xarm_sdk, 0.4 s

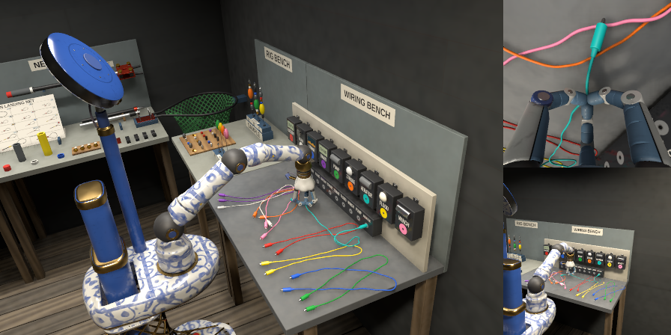R 655 73 849, 1 0 -100, 100 -8 1, 1, tips 0 -8 133, 8 4 133, -7 5 133. Base. Camera -45 -1334 1930, 28 83 -49, 92 -37 -10
arm.set_servo_cartesian([655.0, 72.6, 848.7, 179.5, -0.1, 85.2])
arm.set_gripper_position(4)
arm.move_thumb(0.0, -7.6, 132.9)
arm.move_index(7.5, 4.1, 133.1)
arm.move_middle(-7.4, 4.6, 133.0)
base.move(0.0, 0.0, 0.0)

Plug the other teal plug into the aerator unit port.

arm.set_servo_cartesian([647.8, 67.4, 928.1, 179.4, -0.2, 100.3])
arm.set_gripper_position(0)
arm.move_thumb(0.0, 2.7, 125.1)
arm.move_index(-6.9, -4.0, 121.3)
arm.move_middle(6.2, -3.3, 121.3)
